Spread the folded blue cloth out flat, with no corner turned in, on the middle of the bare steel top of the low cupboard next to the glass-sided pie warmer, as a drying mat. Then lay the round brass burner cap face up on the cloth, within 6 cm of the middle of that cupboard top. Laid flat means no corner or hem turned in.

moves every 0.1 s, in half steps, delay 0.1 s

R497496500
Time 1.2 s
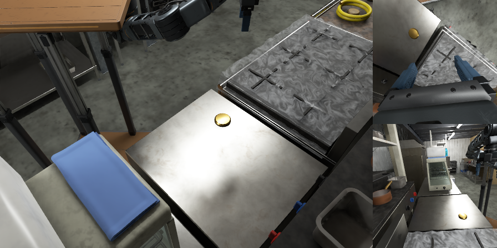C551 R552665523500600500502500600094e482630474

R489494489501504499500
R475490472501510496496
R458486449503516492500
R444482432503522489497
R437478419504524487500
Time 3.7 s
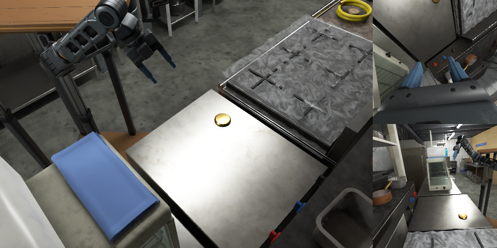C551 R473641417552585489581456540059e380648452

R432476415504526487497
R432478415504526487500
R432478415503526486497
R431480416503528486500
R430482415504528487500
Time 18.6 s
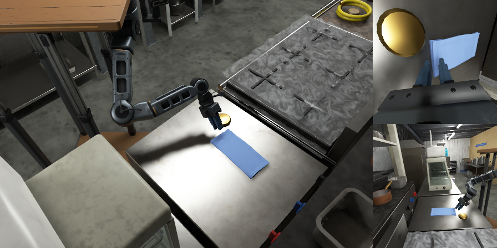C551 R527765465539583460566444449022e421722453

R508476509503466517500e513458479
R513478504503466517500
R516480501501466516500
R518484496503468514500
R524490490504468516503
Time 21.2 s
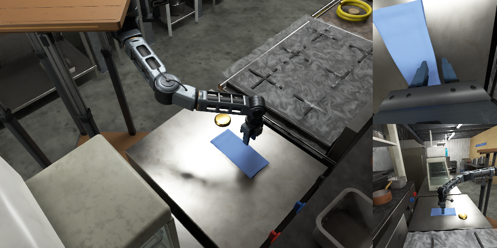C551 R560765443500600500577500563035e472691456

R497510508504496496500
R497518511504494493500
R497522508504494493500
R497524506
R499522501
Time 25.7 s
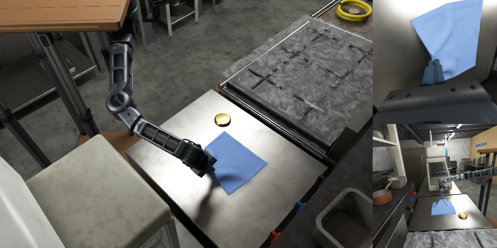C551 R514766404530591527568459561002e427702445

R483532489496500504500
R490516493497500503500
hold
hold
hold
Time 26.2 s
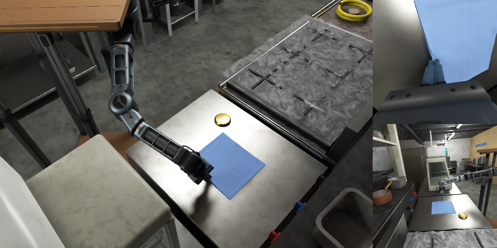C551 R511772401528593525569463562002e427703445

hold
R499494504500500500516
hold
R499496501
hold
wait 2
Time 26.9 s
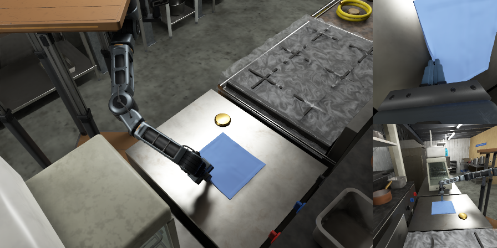C551 R511772401528593525569463562013e428703445

hold
hold
R496494499
R484484490
R475470483497500503529
R477446489489500511500
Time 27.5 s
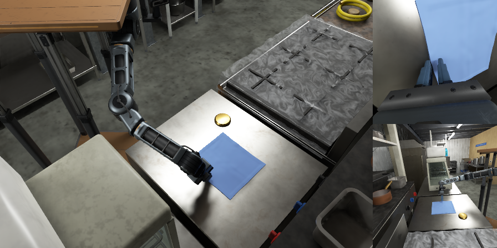C551 R509770400527593524569463562018e426701445

R489432506482500518534
R504448538486500517500e482470493
R518476567493500510539
R522494579494500506500
R522500579496500504525
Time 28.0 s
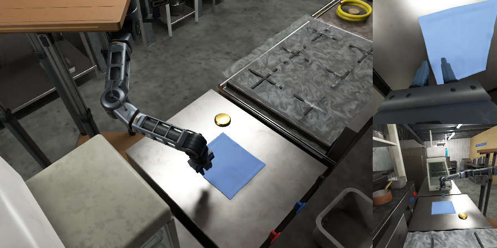C551 R510760408516598513573479565042e421695443

R524502581497500506500
R524502581497500506512
R524502581496500504500
R522504579496500504505
R524502581496500504500
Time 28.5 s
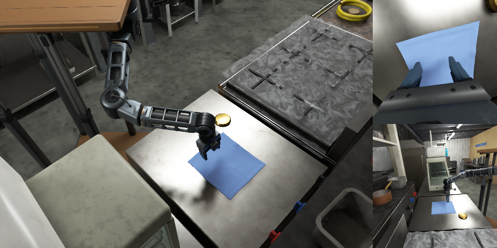C551 R517761430511599509574486566071e423695443

R522502579497500506505
R524502581497498506500e530510504
R524502581496498504505e533508504
R524502581496500504500e538504504
R522502579496500504505
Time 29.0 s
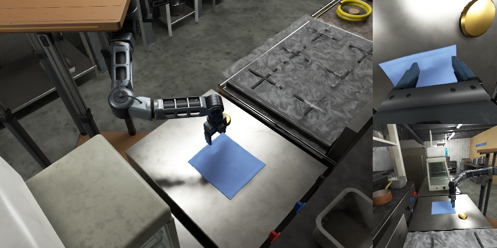C551 R524763452506600505574492567082e432696444

R522504579497500506500
R524502581497500506504
R524502581496500504500
R521502575496500504503
R517500559497500503500e542512514
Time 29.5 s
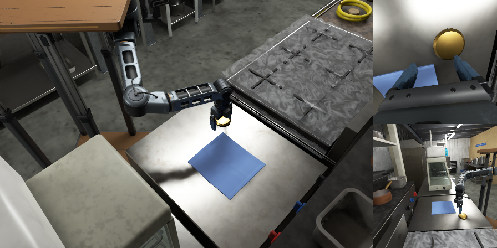C551 R531765474502600501575498567094e446696446

R513500544499500501500e531510511
R504500524
hold
R499496501500500500500
hold
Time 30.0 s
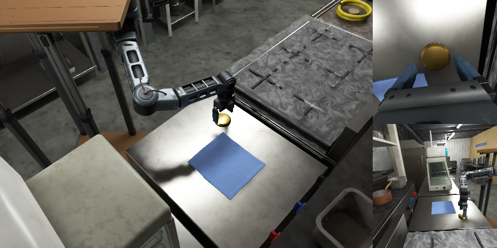C551 R533765482500600500575500567094e450697448

R499498501
R496508504
R496520507
R499526507
R500524503
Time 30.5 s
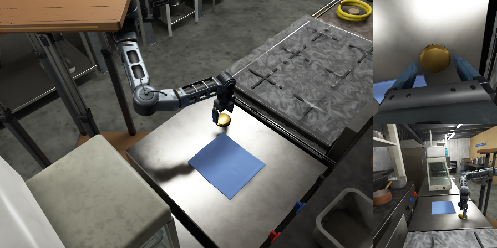C551 R533769483500600500575500567094e451699449

R499522501
R496520501
R499510501
hold
R499496501
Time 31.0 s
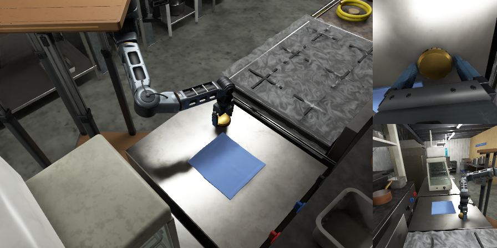C551 R533774483500600500575500567094e451702449

R497496500500500500476
hold
R499496501
hold
hold
hold
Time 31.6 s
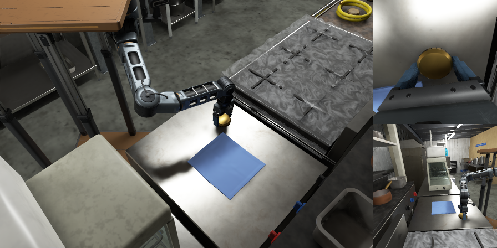C551 R533774483500600500575500567083e451701449

hold
hold
R499476501
R497454497
R496444473e490474490
R496446445e479474487
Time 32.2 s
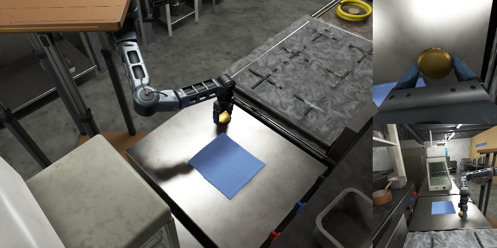C551 R533767480500600499575500567083e450697448

R496466422e475482489
R493486408
R493496402
R495496404
R493496402
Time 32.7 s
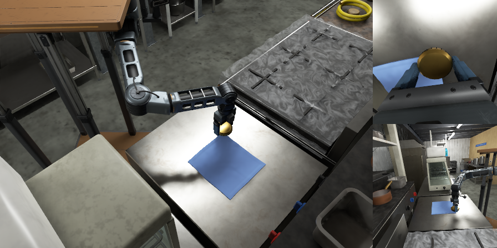C551 R532763455500600500574500567083e443693445

R493496402
R495496404
R495498407
R495506415
R495518426e511514506
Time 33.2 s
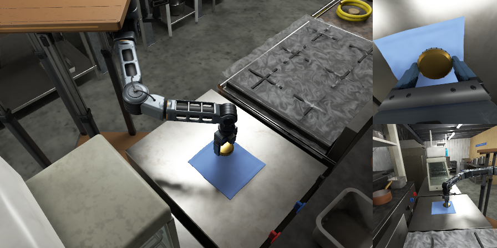C551 R531765429500600500575500567083e443692445

R496528459
R497530489
R499526501
R499518504
hold
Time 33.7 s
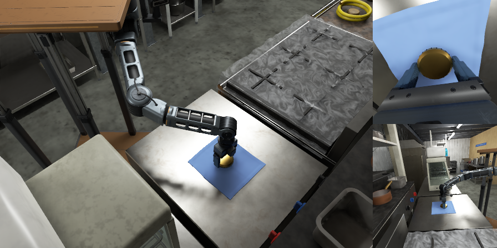C551 R530773423500600500575500567083e445696446

hold
R499496501
hold
R499496501500500500511
hold
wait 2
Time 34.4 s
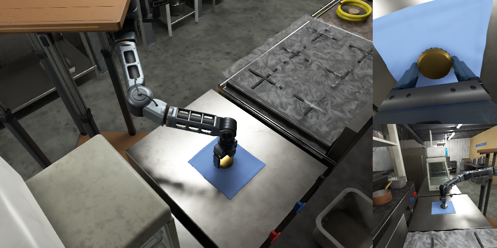C551 R530773423500600500575500567087e445696446

hold
hold
R497494503
R497478503
R497458503
R497436503
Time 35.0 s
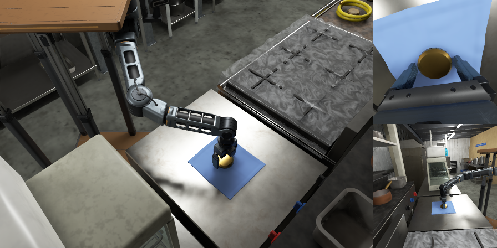C551 R530770423500600500575500567094e444694445

R493420507
R487412513
R483412520
R482418521500500500500
R483424520e477472494
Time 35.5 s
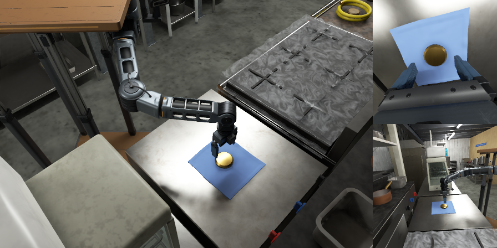C551 R528749426500600499575500567094e439682442

R484442516e484478496
R489462511
R496480507
R497490503
hold
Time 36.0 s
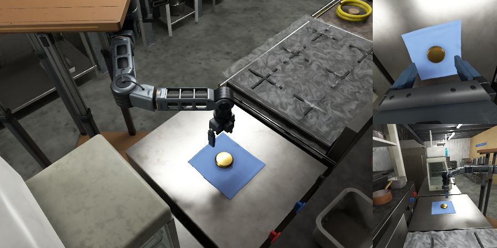C551 R525738429500600499575500567094e436678442

hold
hold
hold
hold
hold
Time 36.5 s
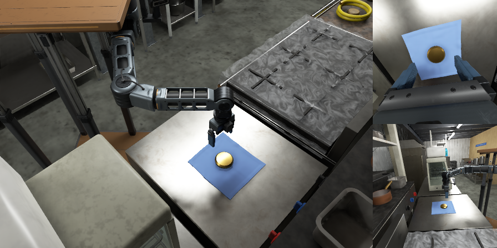C551 R525738429500600500575500567094e436678442

hold
hold
hold
hold
hold
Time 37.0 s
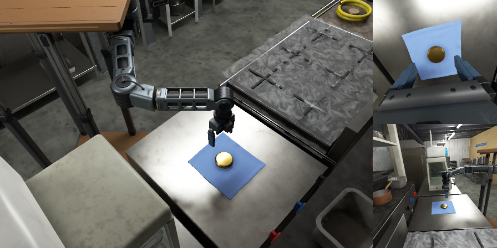C551 R525738429500600500575500567094e436678442

done
